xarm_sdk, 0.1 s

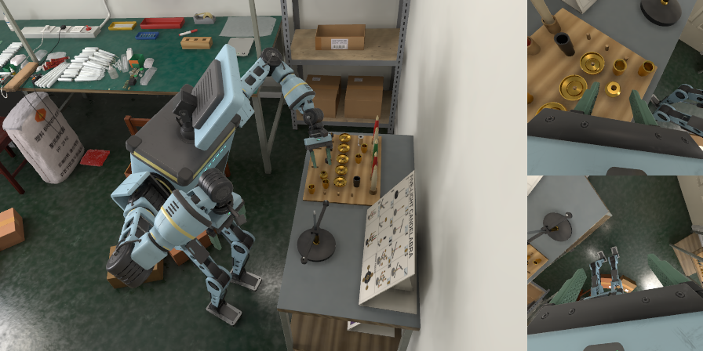R 390 -246 413, 0 0 -100, -10 -99 0, 110. L 390 392 82, 41 -50 -76, -78 -63 0, 54. Base. Camera 950 -772 1445, -41 54 -73, 86 49 -12
right.set_servo_cartesian([389.8, -245.7, 413.3, -179.8, 0.0, -5.7])
right.set_gripper_position(850)
left.set_servo_cartesian([390.0, 392.1, 81.9, -179.8, -40.4, -51.3])
left.set_gripper_position(420)
base.move(0.0, 0.0, 0.0)

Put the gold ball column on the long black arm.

right.set_servo_cartesian([390.0, -245.7, 413.2, -179.9, 0.0, -5.8])
left.set_servo_cartesian([387.7, 396.7, 72.9, -179.8, -40.4, -50.8])
